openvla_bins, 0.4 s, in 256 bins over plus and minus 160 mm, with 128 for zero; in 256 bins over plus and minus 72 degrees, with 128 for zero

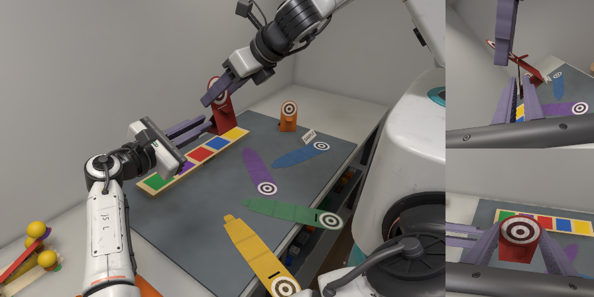R -13 -126 679, -54 36 76, 64 -41 65, 67. L -46 -59 672, 63 -41 65, 68 70 -22, 11. Base. Camera 1412, -1 -84 -53

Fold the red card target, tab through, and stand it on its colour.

122 134 178 129 127 129 121 119 135 119 97 148 96 49 128 128 128
